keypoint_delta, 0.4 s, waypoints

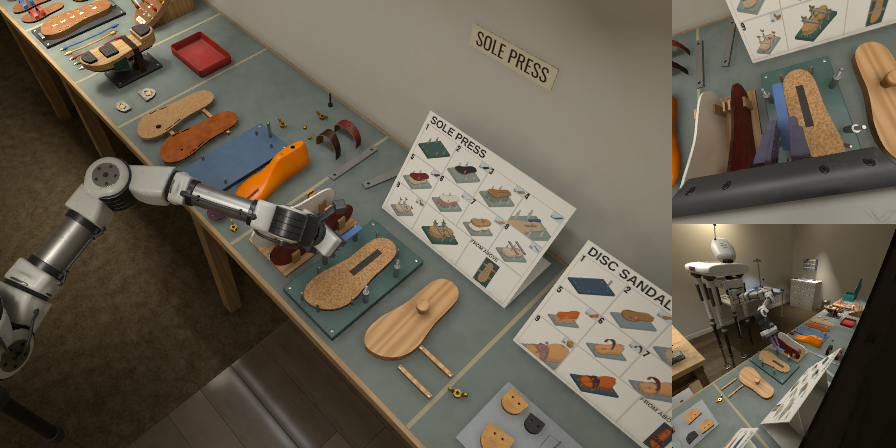R -6 1064 742, 44 81 39, 66 1 -75, 15. Base. Camera 2043, -1 80 59, 100 1 0

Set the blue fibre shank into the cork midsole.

R522559463510500490491499512 B500500500
